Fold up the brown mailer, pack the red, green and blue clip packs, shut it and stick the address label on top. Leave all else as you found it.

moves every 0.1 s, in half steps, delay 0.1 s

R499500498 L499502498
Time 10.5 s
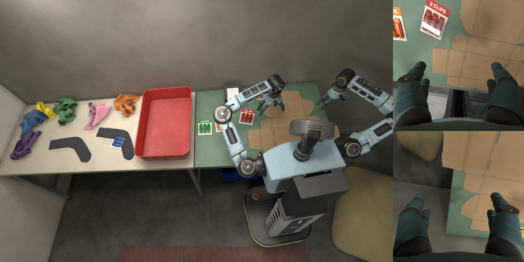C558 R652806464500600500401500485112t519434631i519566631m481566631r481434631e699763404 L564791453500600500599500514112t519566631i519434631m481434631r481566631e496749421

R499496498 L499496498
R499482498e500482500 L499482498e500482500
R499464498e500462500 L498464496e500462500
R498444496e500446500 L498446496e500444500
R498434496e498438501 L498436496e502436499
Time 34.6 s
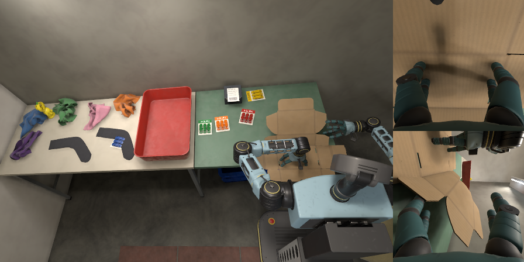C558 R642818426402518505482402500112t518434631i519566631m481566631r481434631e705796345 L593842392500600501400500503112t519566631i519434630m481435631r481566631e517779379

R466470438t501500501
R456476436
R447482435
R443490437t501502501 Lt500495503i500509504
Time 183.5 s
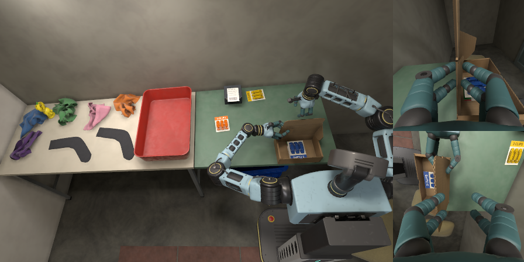C558 R596767434500599513495487599046t519469631i519531631m481531631r481469631e659733384 L581804424598521504501514401007t519514629i519490629m481490629r481511630e485784355

R501550487503510501500 Lt500497499
R502544458503504501500e518516506 Lt500497499i500506497m500506497r500492497
R502532438503502501500 Li500505498m500505498r500493498
R502528428 Lt500498500
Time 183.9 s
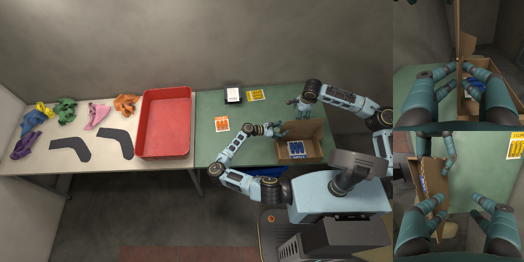C558 R595774429500599515500485599046t519469631i519531631m481531631r481469631e662735384 L581804424598521504501514401005t519513629i519492629m481491629r481511630e485784355

R502534428498500501500 L501500497i500504499m500504499
R502548438492498501500 Lt500496499m500506498
R503562449485498500500 Li500501499r500496498
R502574464476498499500 Lt500495498i500498501m500507497r500498499
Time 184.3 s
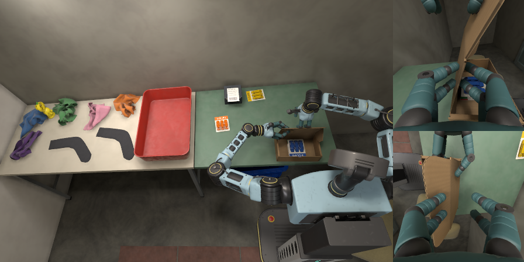C558 R596780421500599512500488599043t519472631i519531631m481531631r481469631e667737385 L582804424598521503500514401006t518517631i519494628m481488631r481508629e486784355

R501584476470500500500t500496500 Lt501494498i500499500m500506497r500502500
R501584487461500499500t500494501 Lm500508496r500502501
R502578495458500498500t500492501 Lt502488497i500505498m500512495r500494498
R503558497467500499500t500492502r500498501 Lt502484494i500510495m500518491r500488494
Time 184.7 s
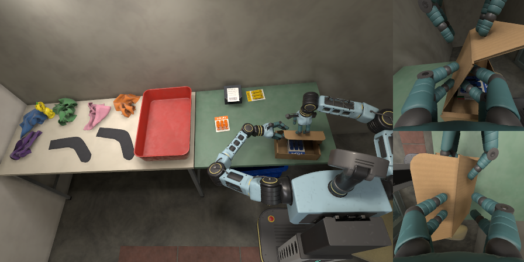C558 R596792418500599489500511599045t519470630i519531631m481531631r481470631e665745387 L582804424598521503500515401008t517520632i519496627m481486631r481507628e486784355

Rt500492502 Lt502483494i500510495m499519491r500488494
Rt500499501r500497501 Lt501486495i500505498m499518492r500493497
Rt500502500 Lt501489496i500503499m499516493r500496498
Rt500503499 Li500502499m499514494r500497499
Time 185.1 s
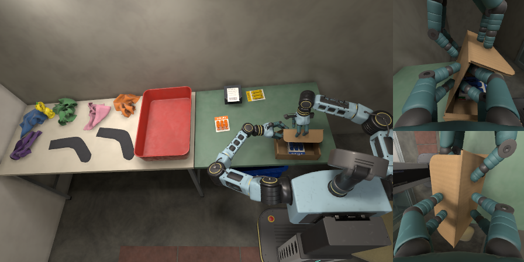C558 R596794418500599484500516599049t519466632i519531631m481531631r481469631e663747387 L582804424598521504500515401004t518518631i519497627m481487631r481505628e486784355

Rt500503499 Lt501490496i500501499m499513494r500498499
Lt501491497i500501500m499513495
Lm499513495r500498500
Rt500502500 Lt501491497i500502499m499513494r500498499
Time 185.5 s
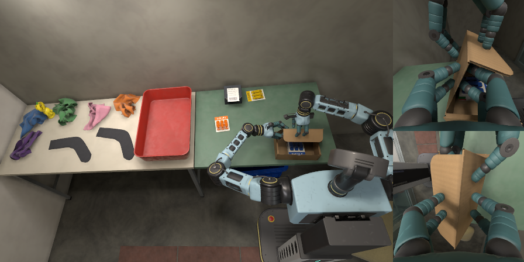C558 R596794418500599484500516599047t519468631i519531631m481531631r481469631e663747387 L581804424598521504501515401005t518517631i519496627m481486631r481506628e486784355

Rr500498501 Lt501492497m499511495
L502502495502502499500t500497499i500501499m500505498r500499499
L501502493504502498500t500501500i500499500m500499500r500501500
L501504491508504499500t500503500i500497500m500497500r500503500
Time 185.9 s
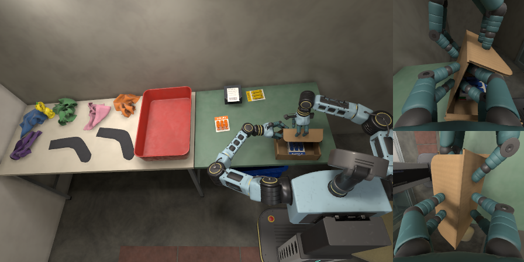C558 R595795418500599484500516599046t519469631i519531631m481531631r481467631e663748387 L581804424598521503500516401006t518518631i519495627m481486631r481507628e486784355

L501506491513506499500t500505500i500495500m500495500r500505500
Rr500500501 L497508493515506500500t500515500i500479502m500484500r500520502
L495510493517508499500t501521500i500469503m500481500r500529502
Rr500501500 L490510496517508499500t501519499i500476502m500486500r500522502
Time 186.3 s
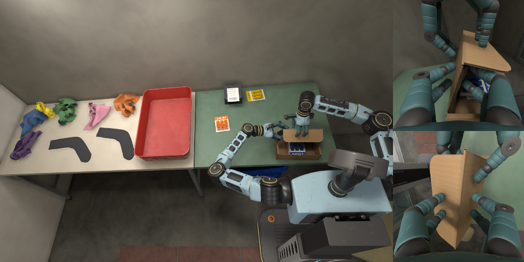C558 R595795418500599484500516599046t519469631i519531631m481531631r481467632e663748387 L581805423598520501496524403048t518536631i519472630m481470631r481528630e486785355

L484510494519508499500t501513499i500488501r500511501
Rt499501500r500502500 L476508495517506499500m500498500
L465508495515506500500t501502500
Rr500503500 L440506501511504500500t500495500
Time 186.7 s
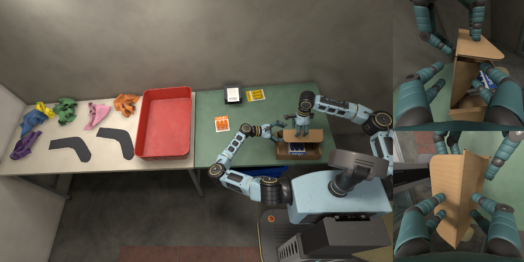C558 R595795418500599484500516599046t518469631i519531631m481531631r481467632e663748387 L578806423598519499493532406063t519545630i519466631m481466631r481534631e486786354

L412504508509504501500t500492501
L408508519518506501500t499492501
Rt500501500r500504499 L421514529529510501500t500493500
Rt501501500 L446520536538512502500t500496500
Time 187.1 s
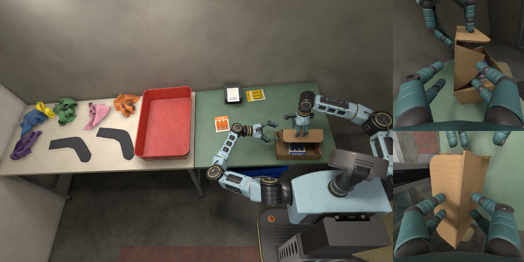C558 R595795418500599484500516599046t518469631i519531631m481531631r481468631e663748387 L564807426598520498490540409054t519536631i519466631m481466631r481534631e484785352

L464524539543514504500e543516556
Re483500501 L474526537545514505500e548514562
Rr500504500 L479526537547514504500
L482526536547514504500
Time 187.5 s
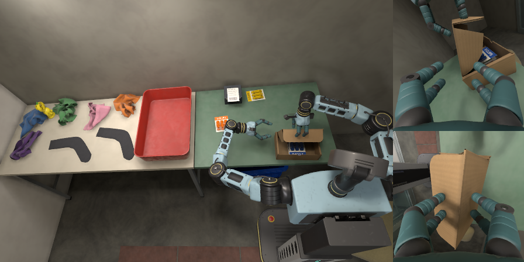C558 R595795418500599484500516599046t519469631i519531631m481531631r481468631e663747387 L558811432597522495482561423052t519534631i519466631m481466631r481534631e489787358

L486526534547514504500
Rr500504500 L493528531547516504500
R502504499 L499528529547516504500
L508532525547516504500
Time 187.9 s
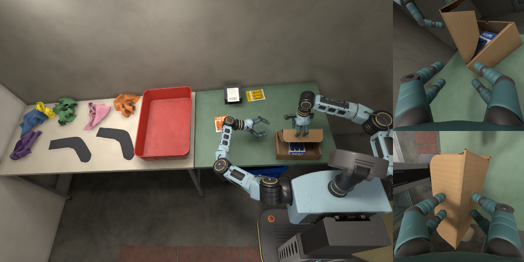C558 R595795418500599484500516599046t519469631i519531631m481531631r481468631e663747387 L556815438597525492475578443052t519534631i519466631m481466631r481534631e495789364

Rt500500501 L516532522547514504500
Rr500505500 L523534519547514504500
L528534516547514504500
L532536515545514505500
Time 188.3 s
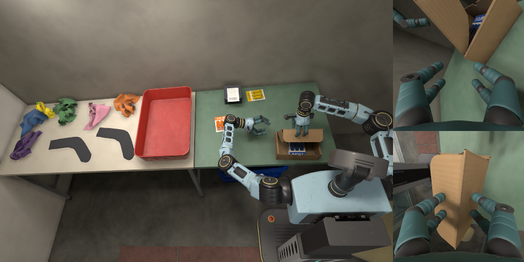C558 R595795418500599484500516599046t519469632i519531631m481531631r481468631e663747387 L559821443595529491470590467052t519534631i519466631m481466631r481534631e501790369

L536538513545514503500
L536536513546514502500
Rt500499499 L535534511546514502500
L526526506536510502500
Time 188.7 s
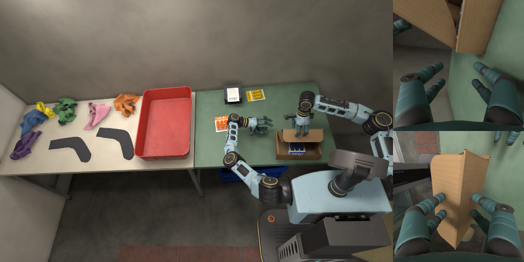C558 R595795418500599484500516599046t519469632i519531631m481531631r481468631e663747387 L564827446594532491468594493052t519534631i519466631m481466631r481534631e508791373

L517516499521506504500
hold
hold
hold
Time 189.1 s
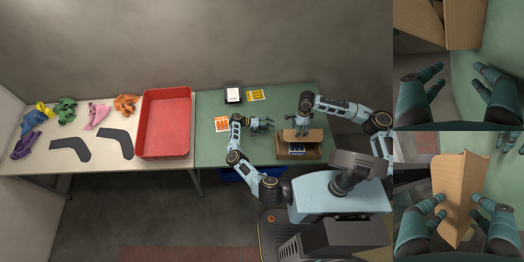C558 R595795418500599484500516599046t519468631i519531631m481531631r481468631e663747387 L566829447594534491466594503052t519534631i519466631m481466631r481534631e511792374

Rr500505500
hold
hold
L503498492
Rr500505499
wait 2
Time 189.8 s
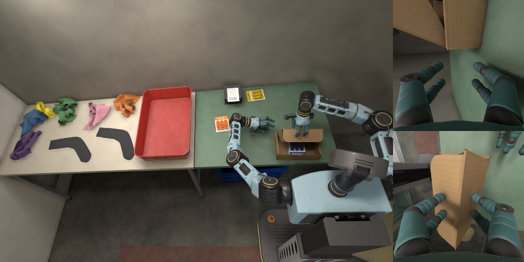C558 R595795418500599484500516599047t519468631i519531631m481531631r481469631e663747387 L566829447594534491466594503052t519534631i519466631m481466631r481534631e511791374

L535502485t500496500i500503500m500504500r500496500
L567508479t500488500i500512500m500512500r500488500e533504517
Rr500504500 L592512472t500488500m500512500r500488500e536510513
R504504498504500500500 L598512470t500493500i500511500m500510500r500489500e538510512
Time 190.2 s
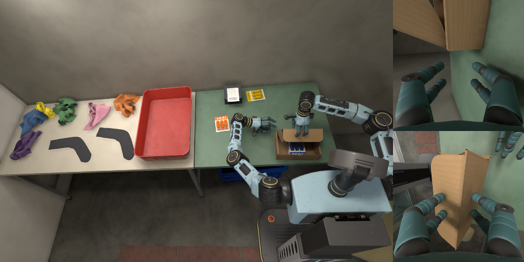C558 R595795418500599484500516599047t519468631i519531631m481531631r481470631e663747387 L574830446594534491466594503035t519525631i519474631m481475631r481526631e511793373

R502510495515504500500 L595512469500500500500t500494498i500510497m500511497r500490497e540512512
R500516489528510499500 L587508470t500497500i500504500m500503500r500497500
R499524483539514499500r500503500 L563506474t500493498i500510497m500510497r500490497
R497530477545516499500 Lt500486495i500521492m500521491r500479491
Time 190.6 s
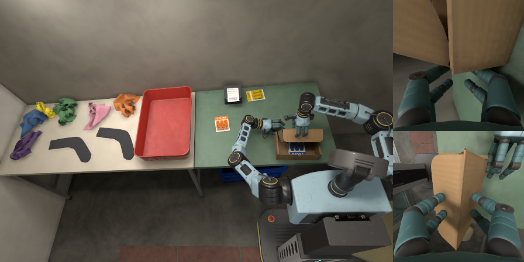C558 R596796417501600495504505600047t519468631i519531631m481531631r481470631e666746387 L588832442594534491466594503020t519519630i519482630m481483630r481517630e513796372

R492548466545512499500 Lt500498500i500504500m500505499r500496499
R489564457543506499500r500503501 L502500495t500506503i500492503m500491503r500509503
R487574453545502499500t500501501r500502501e494508502 Lt500511504i500487505
R488574455547500498500e488506503 Lt500508503r500508503
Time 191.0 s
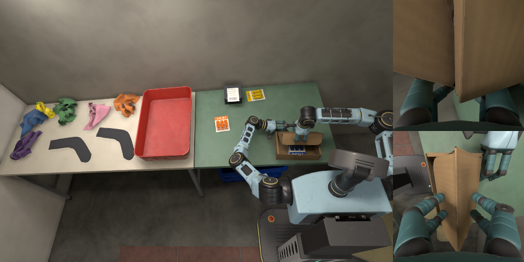C558 R594803412502599516509484598047t519468631i519531631m481531631r481470631e668746386 L590832441594534491466594503015t519517630i519486629m481487629r481514629e514796372

R489568459549500497500t500502500e476502504
R492560464549500497500 L500500494
R491552467550500496500 Li500498500
R494542470549500497500t500502500
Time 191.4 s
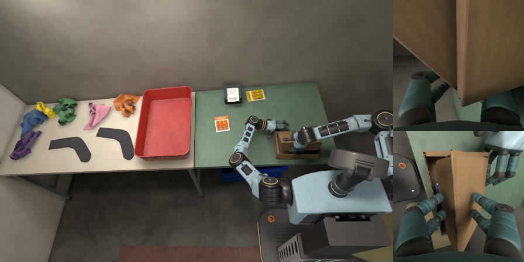C558 R593813407504591540509460591047t519468631i519531631m481531631r481469632e664745387 L590832441594534491466594503024t519522632i519482631m481481631r481519631e514796372

R495528478536500498500t500502500 Lt500500499i500498500
hold
Rr500501499 Lt500499499i500500501
hold
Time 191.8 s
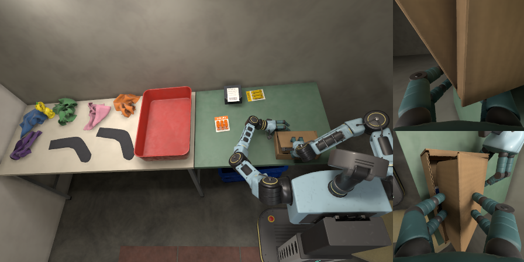C558 R592817404505582556508443582047t518469631i519532631m481532631r481470632e659746387 L590832441594534491466594503026t519522631i519480631m481481631r481519631e514796372

R499504498 Lt500499499
Ri500499500m500498500
R499504498492498501500 Lt500499499
R500504496477498501500r500501500 Lt500499500
R500506494462496503500r500499500 Lt500500501i500502499m500501500r500499500
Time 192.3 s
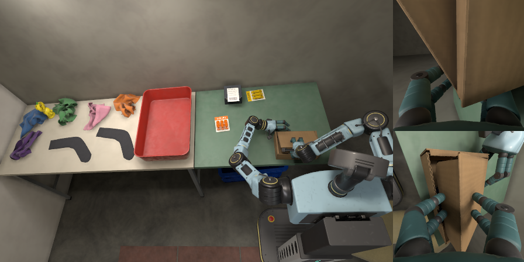C558 R592817404505584554507446584047t518469631i519532631m481532631r481470631e660746387 L590832441594534491466594503024t518520630i519480632m481481631r481519631e514796372

R501510491452498505500 Lt500497499i500507497m500506498r500494498
R501512491450498506500i500497499m500497499r500501500 Lt500493498i500512496m500511497r500489497
R501516491448498504500r500501500 Lt500495499i500508498m500508498r500492498
R499520492448498504500t500499500r500500501e518534501 Lt500502502i500494502m500494502r500505502
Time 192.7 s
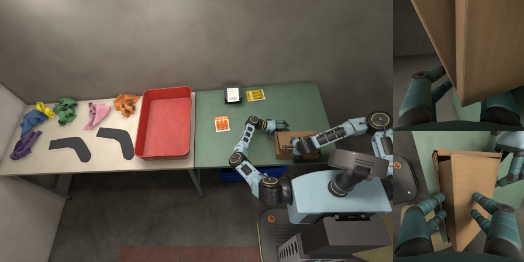C558 R592819402503594534507466594046t518470631i519532631m481531631r481469631e665749387 L590832441594534491466594503012t518516630i519488629m481488629r481512629e513796372

R499528492448500504500m500498500r500499500e512540502
R499528492457500505500i500498500e507538501 Lt500503501r500508502
R500522494471500503500e503530501
Lm500499500
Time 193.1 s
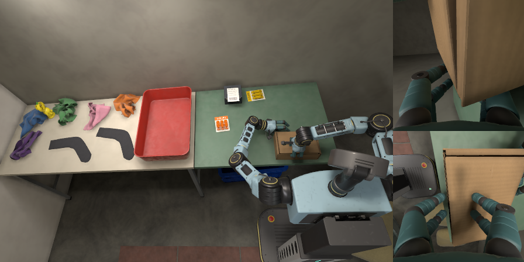C558 R592822401501600507507493599045t518469631i519531631m481531631r481469631e667754388 L590832441594534491466594503022t518519631i519481631m481481631r481519631e513796372

hold
Ri500501500
hold
hold
R504464498500496500500t500497500i500504501m500502501r500497500 L472472512502496499500t500503500i500498500m500497500r500502500
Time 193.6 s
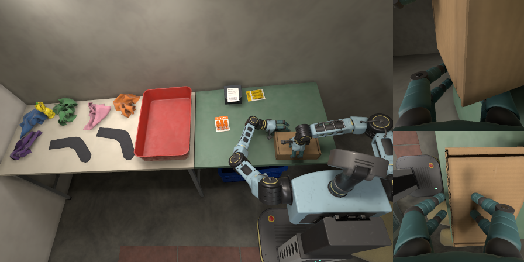C558 R592823401500600503507497600046t518469631i519531631m481531631r481468631e667755388 L590832441594534491466594503023t518519631i519480631m481480631r481520631e513796372

R509428501499488498500m500503501 L444446528502492499500
R517420504497476499500i500503500r500498500 L424432541503480497500i500498500m500498500
R525438507497464497500m500502500 L422436541505466496500
R532462510497456497500 L427448539505458496500
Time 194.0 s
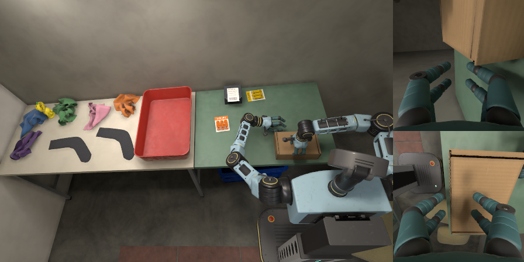C558 R594813402500600503497497600051t518466631i519534631m481533632r481466631e669750387 L580823447594533499467594501028t518522631i519478631m481478631r481522631e508793371

R535478511496452495500 L433456537506452493500
R535484511496450495500 L434460534506452493500
R535488511496450495500e516496496 L436466533506450493500e467494473
R535488511496450495500 L436472533506450493500e471494477
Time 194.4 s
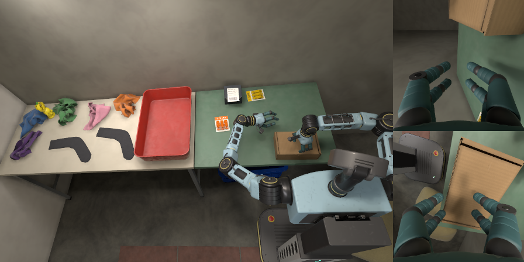C558 R599809404502600501470500595052t518466631i519534631m481534631r481466631e673749386 L569816455592530525470595496028t518522631i519478631m481478631r481522631e498793364

R535490511496450495500 L436478533506450493500
R535490511496450495500 L434486534506450493500
R533488512497450497500 L435490536506452493500
R535488511497450497500 L435498536506452493500
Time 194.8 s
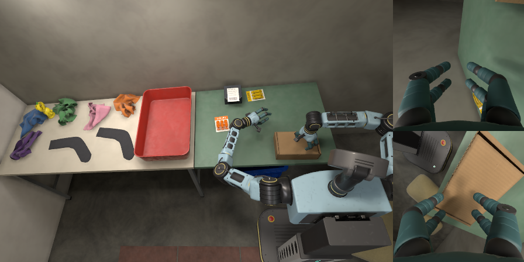C558 R605807407504600499442503581052t518466631i519534631m481534631r481466631e677749385 L557813462581525552476597490028t518522631i519478631m481478631r481522631e492792357

R535488511496452495500 L435502536506452493500
R535490511496452495500 L433506537507450495500
R533488512496452495500 L431508537507450495500
R535488511496450495500 L431510537507450495500
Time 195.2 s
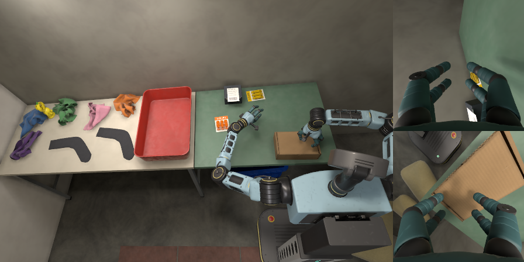C558 R611805409507600498422506563052t518466631i519534631m481534631r481466631e680748384 L546814470565521573482598488028t518522631i519478631m481478631r481522631e490793353

R535488511497450497500e507496497 L432512539506450493500
R535490511497450497500 L432512539506450493500
R535490511497450497500 L434512539506450493500
R535488511496450495500 L434512539507450495500
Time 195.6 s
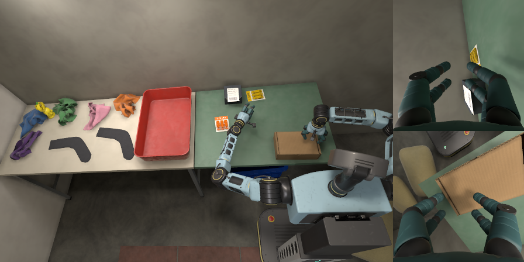C558 R616803411509600498410509542052t518466631i519534631m481534631r481466631e683747382 L536815476547517587488598487028t518522631i519478631m481478631r481522631e490794352

R534488510496450495500 L434512539507450495500
R534488510496450495500 L434510539507450495500e524490548
R532490510496454495500 L432510539506450493500
R525492507497466497500 L433510541504450494500
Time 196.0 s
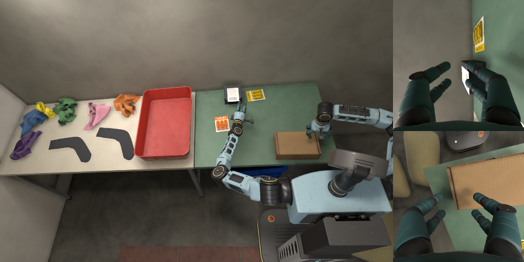C558 R621801413511599499402511515052t518466631i519534631m481534631r481466631e686747381 L525817483523513597495599488028t518522631i519478631m481478631r481522631e490792355

L438512539504452494500
L457508527503466497500
L477506512502480499500
R500502496
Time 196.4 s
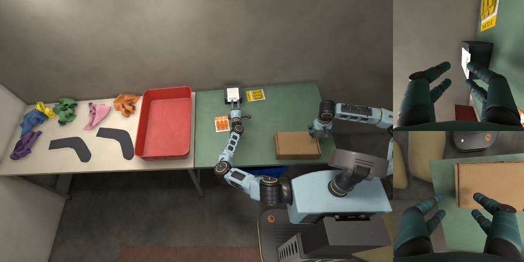C558 R623800414512599499401512507052t518466631i519534631m481534631r481466631e687747381 L516819489503510599500599490028t518522631i519478631m481478631r481522631e494792360

hold
L500498496
hold
L500512500502500499500
L498538505504500500500
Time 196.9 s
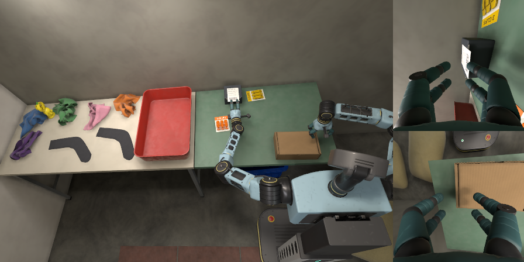C558 R623800414512599499401512507052t518466631i519534631m481534631r481466631e687747381 L516819489501510599500599490028t518522631i519478631m481478631r481522631e495793360

L498552516506500500500
L500544526
L504526535
L507510538
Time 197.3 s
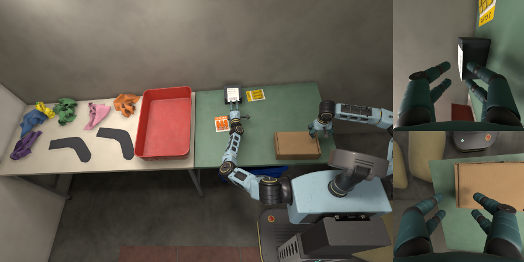C558 R623800414512599499401512507052t518466631i519534631m481534631r481466631e687747381 L515826493502507600500600493028t518522631i519478631m481478631r481522631e504799364

L507498532
L505492517
L504490500498500501500
hold
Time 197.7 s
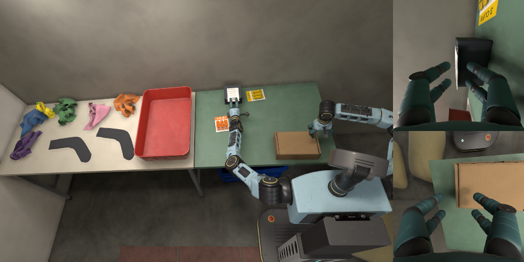C558 R623800414512599499401512507052t518466631i519534631m481534631r481466631e687747381 L515827500502507600500600493028t518522631i519478631m481478631r481522631e509796370

hold
hold
hold
hold
L506492484
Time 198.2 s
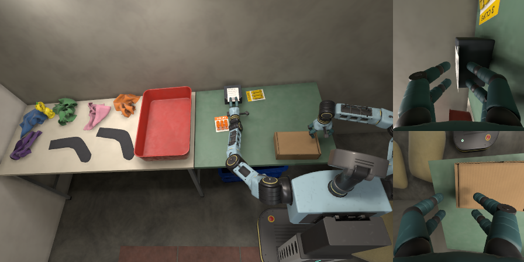C558 R623800414512599499401512507052t518466631i519534631m481534631r481466631e687747381 L515827500502508600500600492028t518522631i519478631m481478631r481522631e509796370

hold
L508492482
L508492484
hold
hold
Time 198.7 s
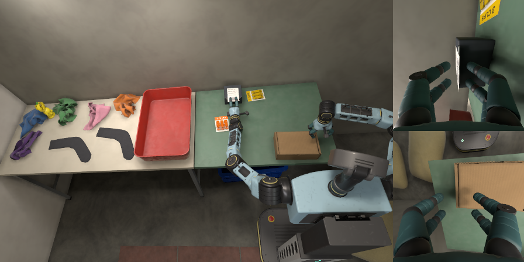C558 R623800414512599499401512507052t518466631i519534631m481534631r481466631e687747381 L515826500502508600500600492028t518522631i519478631m481478631r481522631e509796369

Lt500494500i500506500m500505500r500494500
L506494484
Lt500494500i500506500m500505500r500494500
Lt500494500i500506500m500505500r500494500
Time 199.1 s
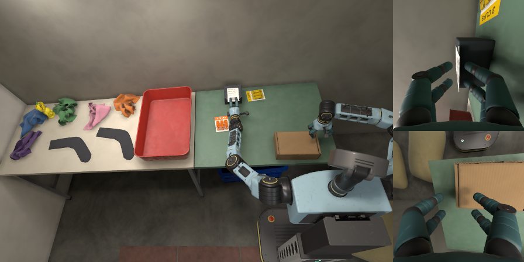C558 R623800414512599499401512507052t518466631i519534631m481534631r481466631e687747381 L515826500502508600500600492015t518516631i519484631m481483631r481516631e509796369

Lt500494500i500506500m500505500r500494500
Lt500494500i500506500m500505500r500494500
Lt500494500i500506500m500505500r500494500
Lt500494500i500506500m500505500r500494500
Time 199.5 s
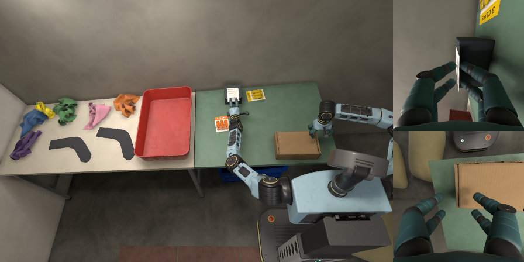C558 R623800414512599499401512507052t518466631i519534631m481534631r481466631e687747381 L515826500502508600500600492003t518509631i519490631m481488631r481510631e509796369

Lt500495500i500506500m500505500r500494500
Li500502500m500505500
Lt500498499i500503499m500503500r500498499
Lt500494497i500509496m500507497r500493496
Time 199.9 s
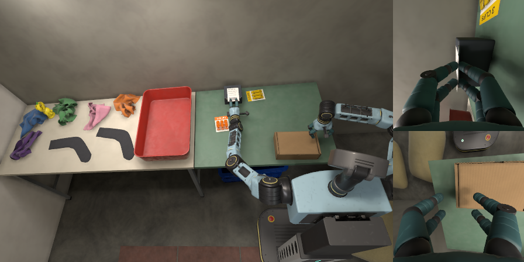C558 R623800414512599499401512507052t518466631i519534631m481534631r481466631e687747381 L515826500502508600500600492000t518506632i519492632m481492632r481506632e509796369

Lt500491495i500515492m500512493r500486492
Lt500489494i500519490m500516491r500482490
Lm500515492r500483491
hold
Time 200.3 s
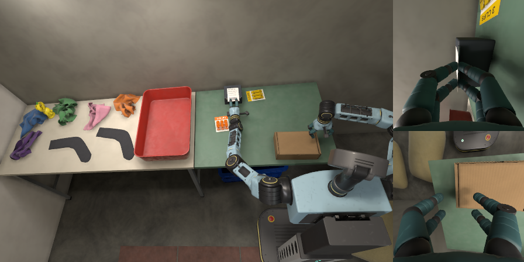C558 R623800414512599499401512507052t518466631i519534631m481534631r481466631e687747381 L515826500502508600500600492000t518505631i519493631m481493631r481504631e509796369

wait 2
L506490484r500485492
L507470480
L503442477
L504420472
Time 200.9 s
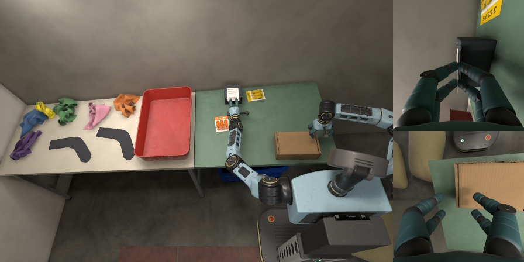C558 R623801414512599499401512507052t518466631i519534631m481534631r481466631e687747381 L515824500501508600500600492000t518505631i519493631m481493631r481504631e508797368

L510412468501504502500
L526424452497516503500
L545442438495528504500
L560462425492538508500
